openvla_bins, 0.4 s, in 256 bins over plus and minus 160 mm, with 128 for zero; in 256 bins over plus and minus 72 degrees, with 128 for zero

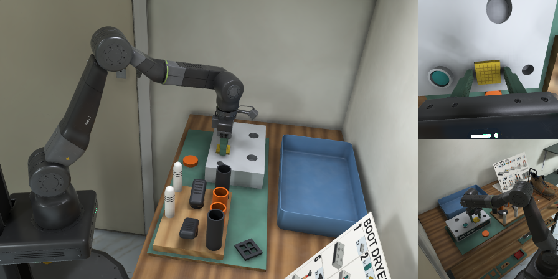R 50 24 1383, -5 83 55, -13 54 -83, 57. Base. Camera 1673, 5 -83 -55

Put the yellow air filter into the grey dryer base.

127 125 126 128 128 128 39 128 128 128
